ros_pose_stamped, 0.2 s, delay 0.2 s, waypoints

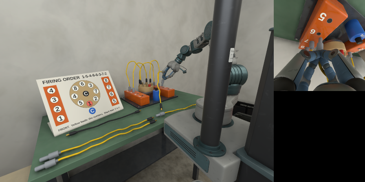R 609 -119 169, 43 43 -79, -5 89 45, 0, tips 0 -6 158, 9 0 160, 0 11 158, -12 0 158. Base. Camera -284 475 355, 90 -33 -27, -36 -93 -5
pose: {position: {x: 0.6094, y: -0.1188, z: 0.1688}, orientation: {x: 0.029, y: 0.946, z: 0.233, w: 0.222}}
gripper: {position: 0.0000}
thumb: {thumb_x: 0.0000, thumb_y: -0.0061, thumb_z: 0.1583}
index: {index_x: 0.0093, index_y: 0.0000, index_z: 0.1596}
middle: {middle_x: 0.0000, middle_y: 0.0115, middle_z: 0.1575}
ring: {ring_x: -0.0122, ring_y: 0.0000, ring_z: 0.1584}
base: {forward: 0.0000, left: 0.0000, turn_left: 0.000}

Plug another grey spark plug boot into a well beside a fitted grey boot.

pose: {position: {x: 0.6089, y: -0.1174, z: 0.1652}, orientation: {x: 0.018, y: 0.961, z: 0.175, w: 0.213}}
thumb: {thumb_x: 0.0000, thumb_y: 0.0299, thumb_z: 0.1283}
index: {index_x: -0.0417, index_y: 0.0000, index_z: 0.1086}
middle: {middle_x: 0.0000, middle_y: -0.0345, middle_z: 0.1135}
ring: {ring_x: 0.0368, ring_y: 0.0000, ring_z: 0.1114}
